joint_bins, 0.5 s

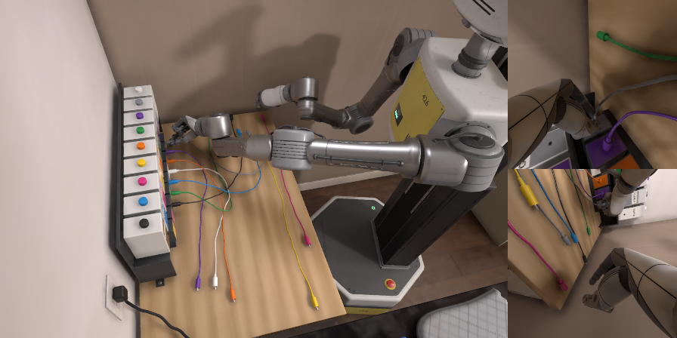R joints 4 12 -21 128 -28 -91 -12, 515 -317 82, 16 -65 -74, 97 24 0, 11, tips 15 31 134, 16 70 136, 7 47 80, -11 44 71. L joints 84 6 -122 47 15 -21 44, 850 -114 61, 79 28 -55, -25 96 14, 0, tips 17 -40 134, 18 -63 136, 7 -49 67, -11 -47 60. Torso joints 645. Base. Camera 568 692 966, -2 -61 -79, -100 -3 4

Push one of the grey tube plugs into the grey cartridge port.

128 128 128 128 128 128 128 28 128 128 128 128 128 128 128 128 128 128 128 128 128 129 129 132 126 125 129 0 127 127 127 128 128 128 128 128 128 128 128 128 128 128 128 128
